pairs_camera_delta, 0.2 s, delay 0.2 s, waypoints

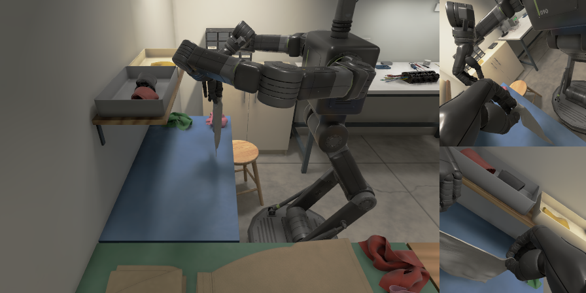R -25 -275 1144, -9 91 41, -99 -5 -10, 0, tips 16 42 123, 21 55 125, 4 50 125, -13 48 122, -28 50 109. L -13 -168 982, 13 80 58, -42 58 -70, 0, tips 15 -43 123, 21 -55 126, 4 -54 125, -13 -49 122, -28 -51 109. Base. Camera 1538, 0 -84 -55

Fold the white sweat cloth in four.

R: position x=+0 y=+1 z=+0 rotation rx=-0.3 ry=+0.1 rz=+0.0 thumb thumb_x=+1 thumb_y=+10 thumb_z=-4 index index_x=+0 index_y=-6 index_z=-2 middle middle_x=+0 middle_y=-3 middle_z=-2 ring ring_x=+0 ring_y=+0 ring_z=+0 little little_x=+0 little_y=+0 little_z=+0 | L: position x=+0 y=-1 z=+0 thumb thumb_x=+1 thumb_y=-11 thumb_z=-4 index index_x=-1 index_y=+9 index_z=-3 middle middle_x=+0 middle_y=+1 middle_z=-1 ring ring_x=+0 ring_y=+0 ring_z=+0 little little_x=+0 little_y=+0 little_z=+0 | base forward=+0 left=+0 turn_left=+0.0
